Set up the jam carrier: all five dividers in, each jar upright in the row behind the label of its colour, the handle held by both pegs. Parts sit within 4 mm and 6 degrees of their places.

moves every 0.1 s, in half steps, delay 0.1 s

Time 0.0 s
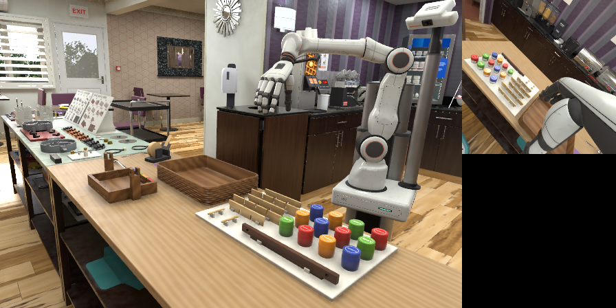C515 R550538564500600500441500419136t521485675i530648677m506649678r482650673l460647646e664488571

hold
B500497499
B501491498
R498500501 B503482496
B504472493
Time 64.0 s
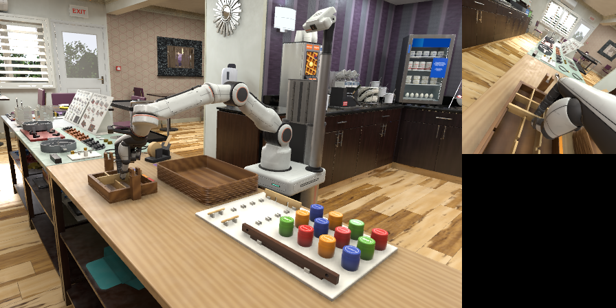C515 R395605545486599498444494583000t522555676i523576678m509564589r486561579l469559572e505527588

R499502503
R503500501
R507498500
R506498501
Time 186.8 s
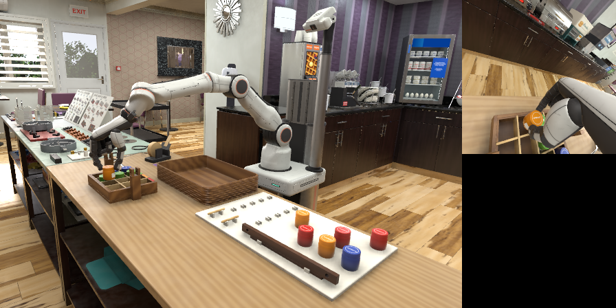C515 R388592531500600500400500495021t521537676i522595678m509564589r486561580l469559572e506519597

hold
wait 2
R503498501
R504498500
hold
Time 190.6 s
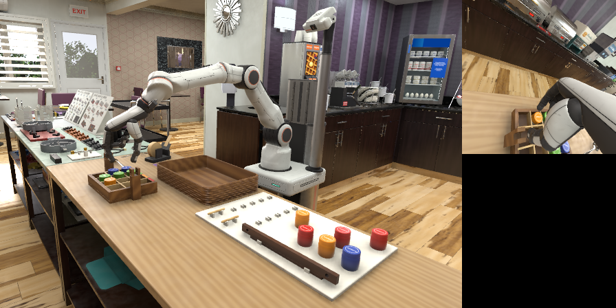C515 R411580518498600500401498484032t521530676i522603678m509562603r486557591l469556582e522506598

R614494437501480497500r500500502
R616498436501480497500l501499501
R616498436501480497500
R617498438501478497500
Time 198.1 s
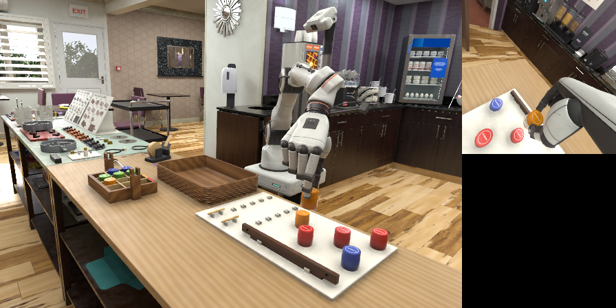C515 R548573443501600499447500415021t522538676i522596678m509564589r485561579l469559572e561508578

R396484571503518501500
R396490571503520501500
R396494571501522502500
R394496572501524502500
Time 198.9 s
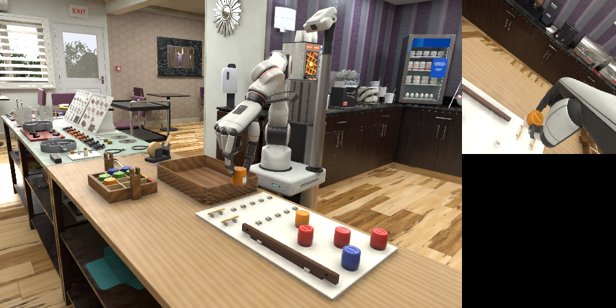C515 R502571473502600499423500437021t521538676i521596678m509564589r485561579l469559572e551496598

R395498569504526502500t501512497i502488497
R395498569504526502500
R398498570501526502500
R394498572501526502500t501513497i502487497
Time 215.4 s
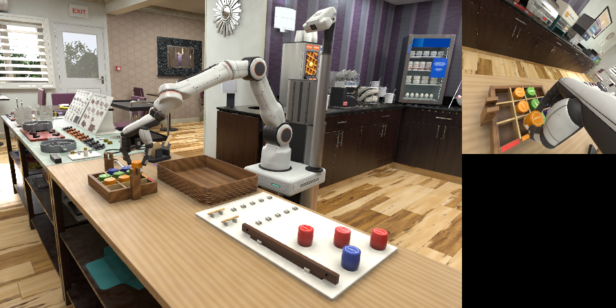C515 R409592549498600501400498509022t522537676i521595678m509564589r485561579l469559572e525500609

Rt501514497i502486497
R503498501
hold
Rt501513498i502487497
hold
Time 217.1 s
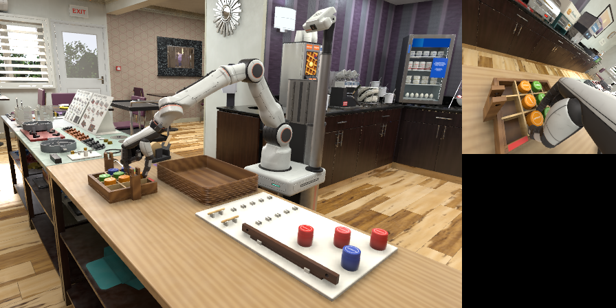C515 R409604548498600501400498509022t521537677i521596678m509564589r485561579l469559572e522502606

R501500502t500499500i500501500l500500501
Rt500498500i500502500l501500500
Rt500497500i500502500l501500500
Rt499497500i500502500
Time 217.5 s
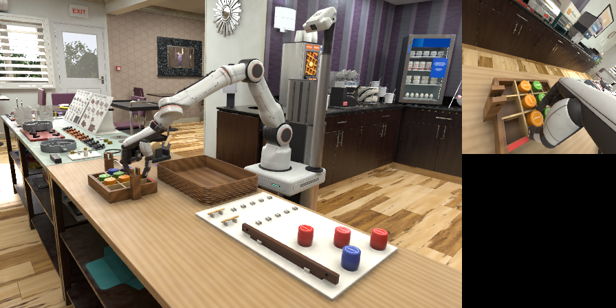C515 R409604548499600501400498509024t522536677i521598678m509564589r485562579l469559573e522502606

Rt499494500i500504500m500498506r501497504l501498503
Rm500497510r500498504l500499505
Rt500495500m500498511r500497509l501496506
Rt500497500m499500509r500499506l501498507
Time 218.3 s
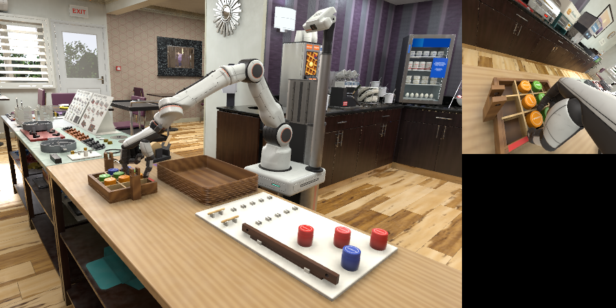C515 R409604548498600501400498509030t521531676i521602678m509561603r486558590l469556583e522502606

Rr500500503l501500501
Rr500499502
hold
R503488501
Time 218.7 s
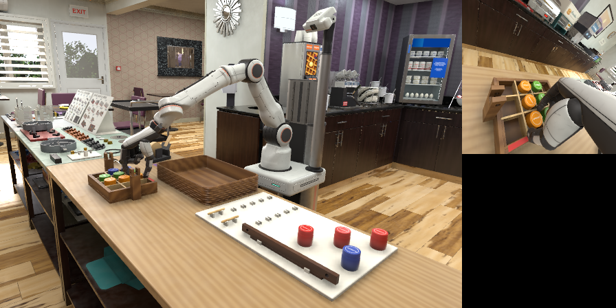C515 R409604548498600501400498509030t521531677i521602678m509562605r486557593l470555585e522502606

R503468501t500499500
R506438499t500501500
R515410493500498500500
R540408478500494500500t500500499i500501500
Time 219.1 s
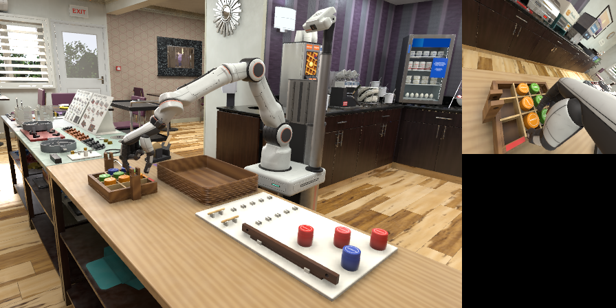C515 R410595548498600501400498509031t521530677i521602678m509562605r486557593l470555585e525500609

R574424459500492500500
R597452447502490499500t500499500
R610470442501490497500
R611484441501490497500
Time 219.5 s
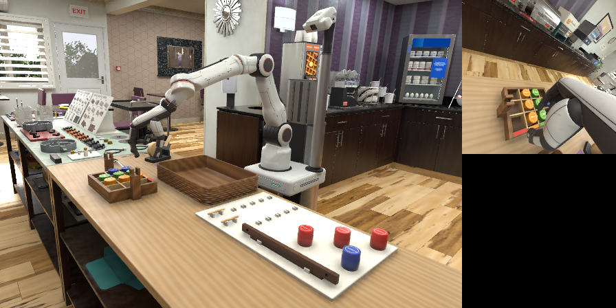C515 R427580539497600501400497502032t521530676i522603678m509562606r486557593l470555585e537494612

R611492441501488497500
R615496439501486497500
R614498441501486497500
R614500441500484496500
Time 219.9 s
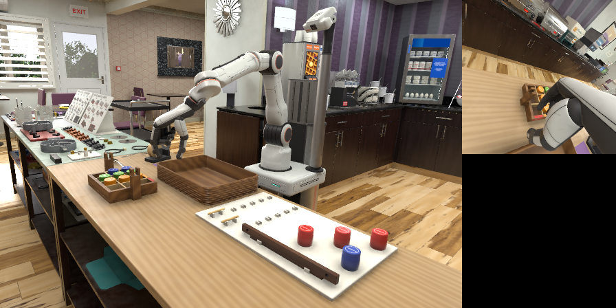C515 R451579526497600501400497494032t521529677i522603678m509562606r486557593l470555585e546492613

R613502440500484496500
R613500440500484496500
R613500440500484496500
R613500440498484497500
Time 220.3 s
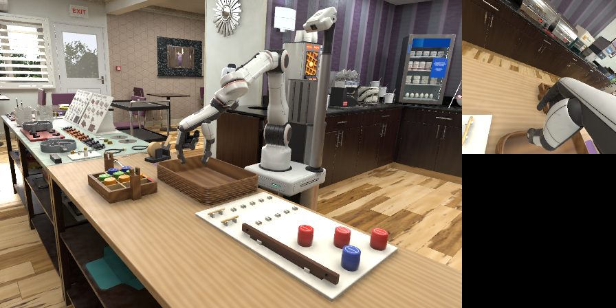C515 R476579512498600501402498482032t521529677i522603678m509562606r486557593l470555585e552491613

R611500441498484497500
R613500442501482497500
R616500440501482497500
R615500439500482496500
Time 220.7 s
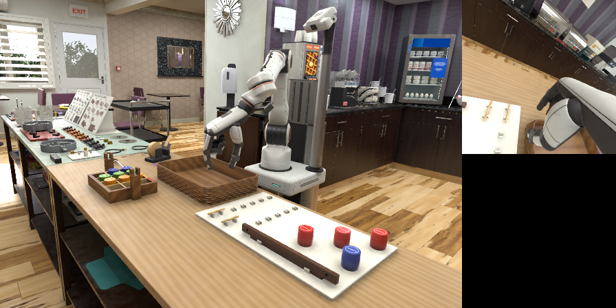C515 R500579499498600501405498470032t521529677i522603678m509562606r486557593l470555585e556491611

R613500440500482496500
R611500441498482497500
R611500441498482497500
R610500442500484496500
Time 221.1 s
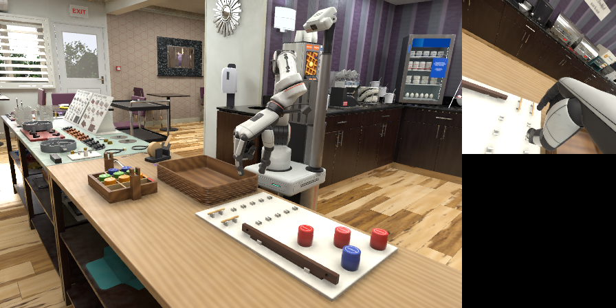C515 R525579486498600501409499458032t521529677i522603678m509562606r486557593l470555585e560493604

R615500439500484496500
R611500441499484498500
R610500442499484498500
R613500440498484497500
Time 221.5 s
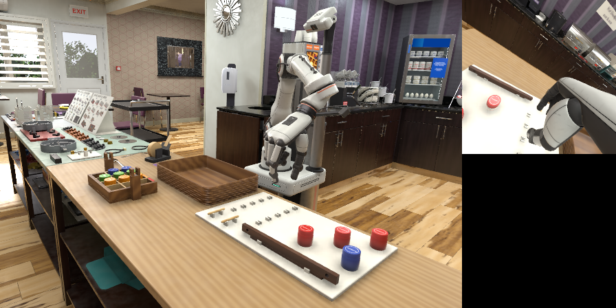C515 R550579473499600501415500448032t521529677i522603678m509562606r486557593l470555585e566498594

R611500441498484497500
R611502441499486498500
R610506442499486498500
R610512442498486497500
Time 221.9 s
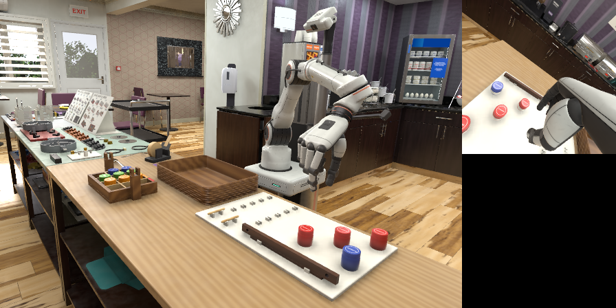C515 R574579460499600502421500439032t521529677i522603678m509562606r486557593l470555585e575507582

R610520442498488497500
R603532446498490497500
R588544453499490498500
R569550463497492499500
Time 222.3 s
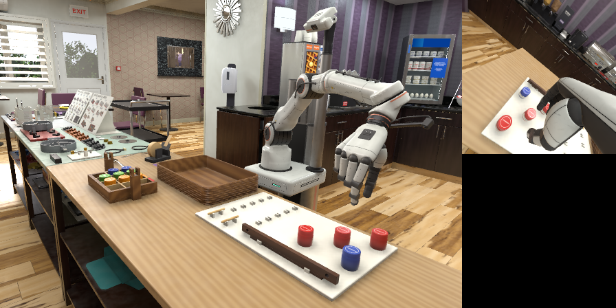C515 R597585448500600502426501433032t521529677i522603678m509562606r486557593l470555585e585522569

R544556475496494498500
R520548487
R507536496
R501522502499498498500
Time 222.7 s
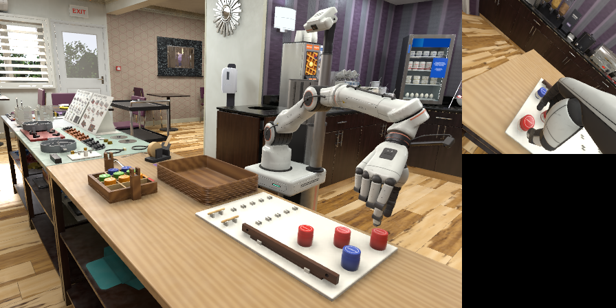C515 R606596443500600501429501430032t521529677i522603678m509562606r486557593l470555585e588528565

hold
hold
R498498501
hold
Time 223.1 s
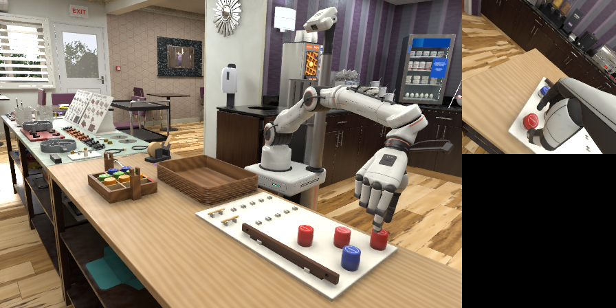C515 R606598443500600501429501429032t521529677i522603678m509562606r486557593l470555585e588527566

R497504502
R497514502
R498522504497502499500
R498526504
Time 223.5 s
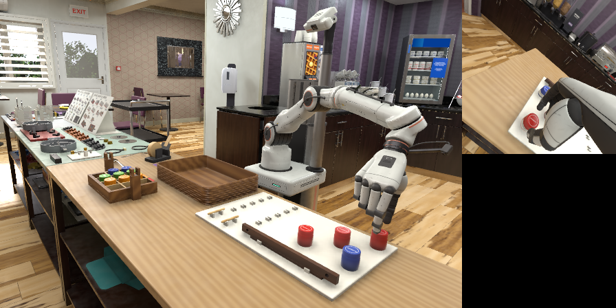C515 R606601443501600501429501429032t521529677i522603678m509562606r486557593l470555585e588527566

R498520504498500501500t500502500i500498500
R498516504
R499508503
hold
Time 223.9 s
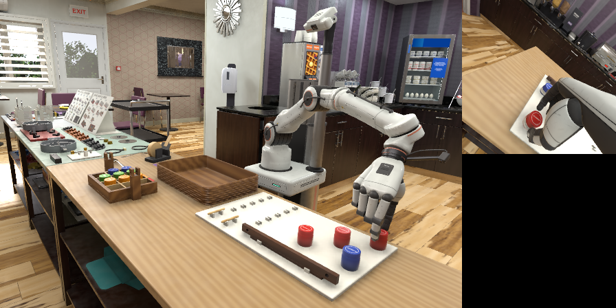C515 R605605443500600500429500430030t521531677i522602678m509562606r486557593l470555585e588527566

hold
Rt500503500i500496500
Rt500505500i500494500
Rt500505500i499493500
Rt500505500
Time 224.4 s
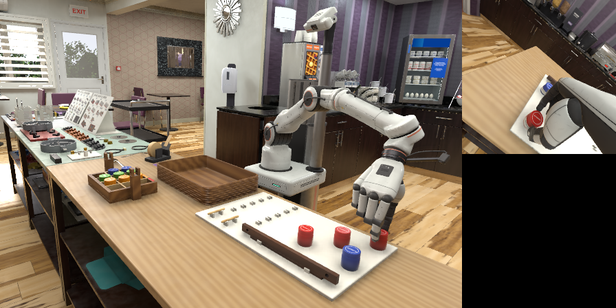C515 R605605443500600500429500430024t521535677i522597679m509562606r486557593l470555585e588527566

Rt500502499i500496499
Rt500507498i501491497m500500497r500500497l500501497
Rt501511497i502487496m500499495r500500496l501500496
R499492503t501512497r500500496l501501496
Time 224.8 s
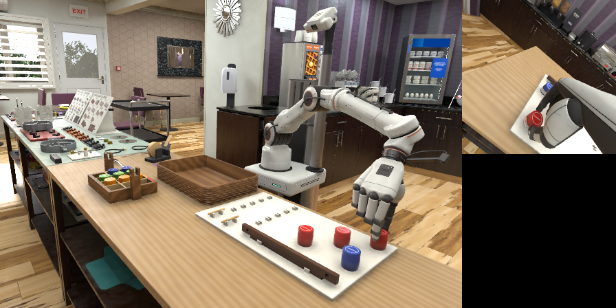C515 R605605443500600500429500430021t521536676i522594678m509562604r486557592l470556583e588527566

R499482503t501514497i502488497m500500495r500500496l501501496
R498468501t501515497i502487497m500500495r500500496
R498458501m500500496r500501496l500501497
R499448503i501487497m500500496r500501496l500501497
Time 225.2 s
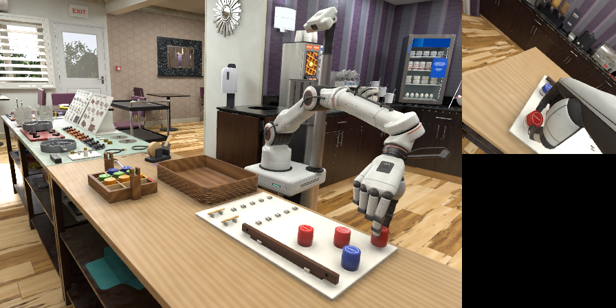C515 R605601443500600500429500430020t522537676i522594678m509562597r486557586l470557578e588526566

R501444502m500500496r500501496l500501497
R501452502m500500496r499501496l500501497
R499466503t501513497m500501496l500501497
R499482503r499502498
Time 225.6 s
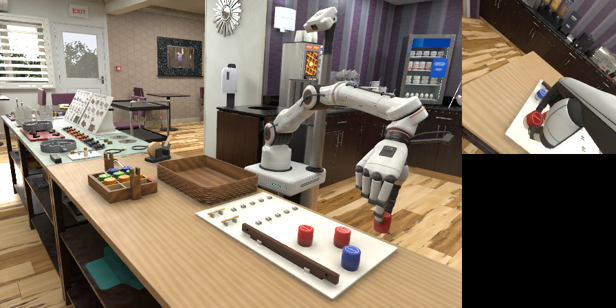C515 R605591443500600500429500430020t522537676i521595678m509562592r486558581l469559574e588526567

R499492503
Rt500513497i502487497m500502498r500502499
hold
hold
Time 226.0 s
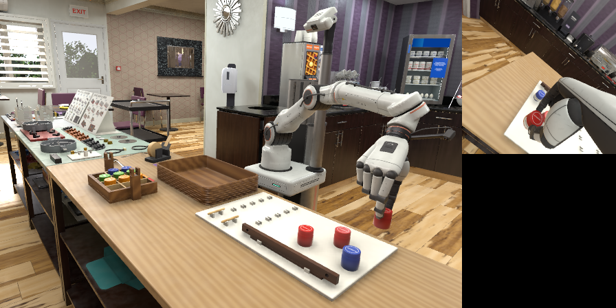C515 R605589443500600500429500430021t522537676i522595678m509564589r486560580l469559573e588526567

hold
R498498504
hold
R498496504
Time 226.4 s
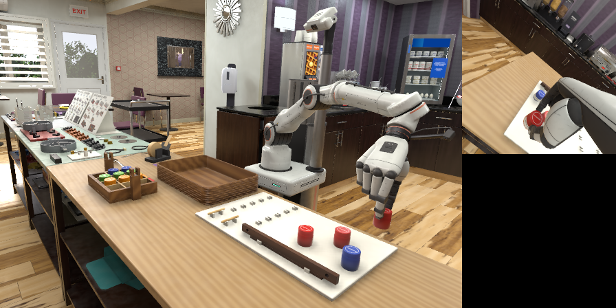C515 R605589443500600500429500430021t521537676i522595678m509564589r486560580l469559573e588526567

hold
hold
hold
R495476503
R487454506
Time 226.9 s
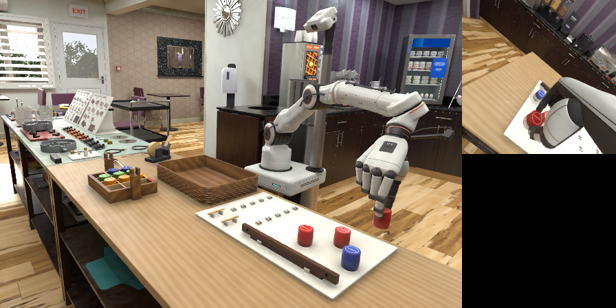C515 R605589443500600500429500430021t521537676i522595678m509564589r486560580l469559573e587525567

R459430518500502500500
R429424530500504500500
R404434538499504498500
R388452543500504500500
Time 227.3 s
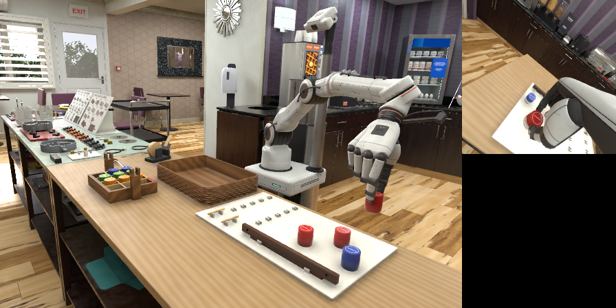C515 R594575447500600499428500431021t521537676i522595678m509564588r486560580l469559573e580514574

R379468548501506502500
R378476549501506502500
R379486548502506499500
R377490548501506502500
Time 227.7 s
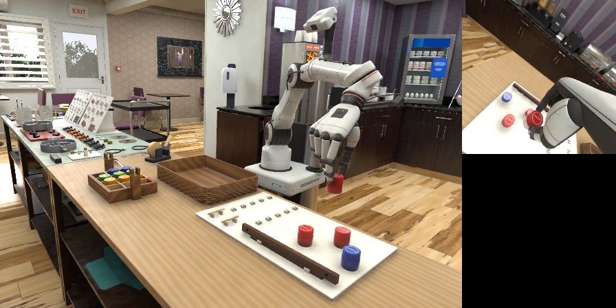C515 R567569457501600499425500434021t521537676i522595678m509564588r486560580l469559573e569502587

R378496549501506502500
R376496550501506502500
R379496548501506502500
R377498548501508502500
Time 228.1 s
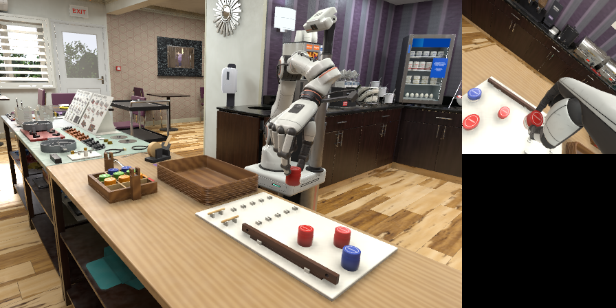C515 R541568467501600500423501437021t521537676i522595678m509564588r486560580l469559573e561496596

R373498550501508502500
R376498550501508502500
R376496550499508503500
R377496548499508503500
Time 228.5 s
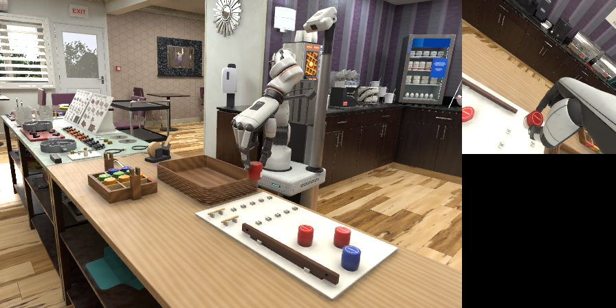C515 R513568477501600500419501441021t521537676i522595678m509564588r486560580l469559573e555494602

R378496549500508500500
R378496549500506500500
R375496549499508503500
R378496547499508503500
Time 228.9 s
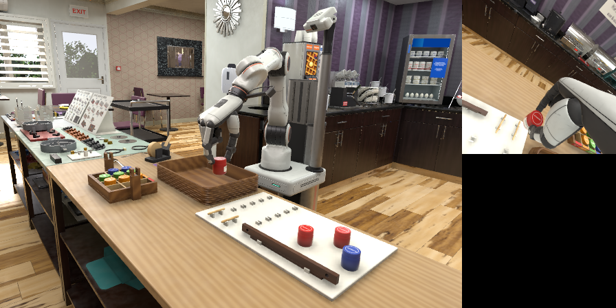C515 R486568487502600500417501445021t521537676i522595678m509564588r486560580l469559573e548494605

R376498550499508503500
R374498552499506503500
R376496550499506503500
R377498548499508503500
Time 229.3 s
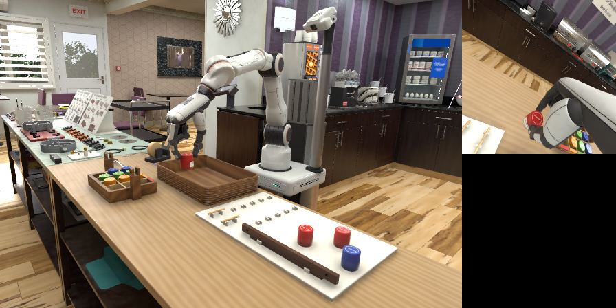C515 R459568497501600500414501449021t521537676i522595678m509564588r486560580l469559573e540496604

R379498548499508503500
R378498549499506503500
R379502548499506503500
R377508548499506503500
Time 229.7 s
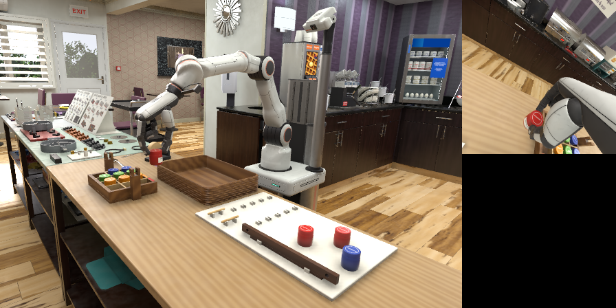C515 R432568507501600500412501453021t521537676i522595678m509564588r486560580l469559573e528502601

R382520545
R383530546499504503500
R402548539499506503500
R420564530
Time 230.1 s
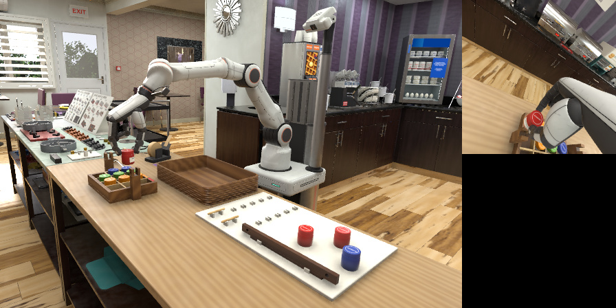C515 R406574517501600501410502456021t521537676i522595678m509564588r486560580l469559573e513512599

R456568516
R484564508499502503500
R498550501
R503536498
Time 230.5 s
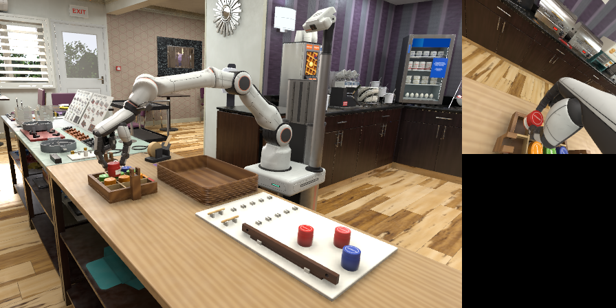C515 R397589521501600501409502458021t521537676i522595678m509564588r486560580l469559573e508516598

R503516498
hold
hold
R503498501
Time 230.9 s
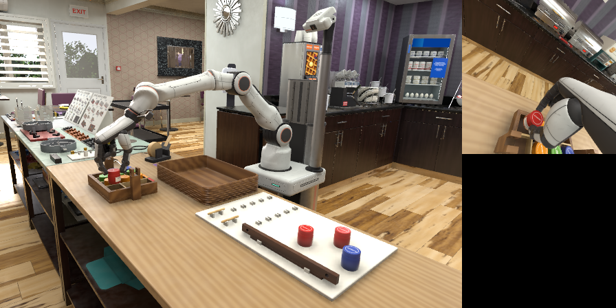C515 R397592520501600501409501458021t521537676i522595678m509564588r486560580l469559573e508516598

hold
hold
R503498501
hold
R503498501
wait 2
R503506501
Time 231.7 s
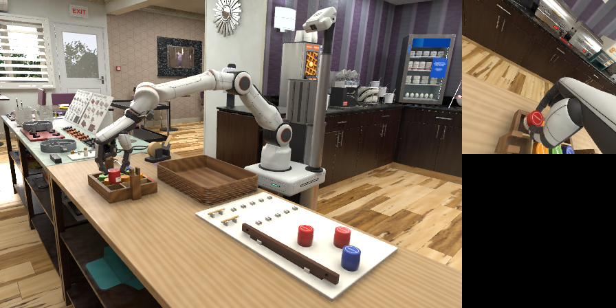C515 R397592520500600501409501458021t521537676i522595678m509564588r486560580l469559573e508516598

R504516502
R504530502
R501536502
R501538502
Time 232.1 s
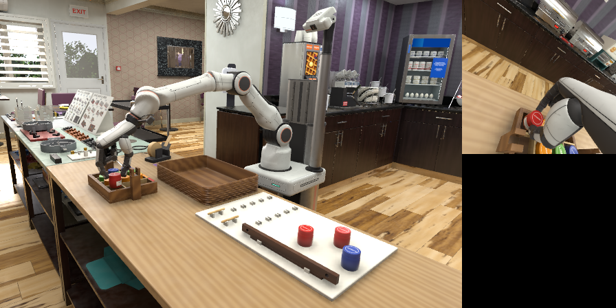C515 R397599520501600501409501458021t521537676i522595678m509564588r486560580l469559573e508516598

R501530502498500501500
R501518502
R501512502t501509498i501491498
Rt500503499i500497499
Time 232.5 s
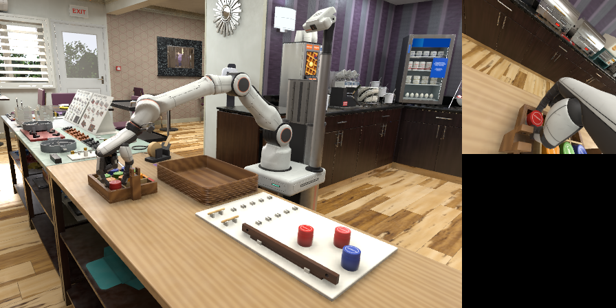C515 R397604520500600500409500458021t521537676i522595678m509564588r486560580l469559573e507517597

Rt500499500i500501500
Rt500499500
Rt500499500i500502500
Rt500498500i500503500
Rt500497500i500505500
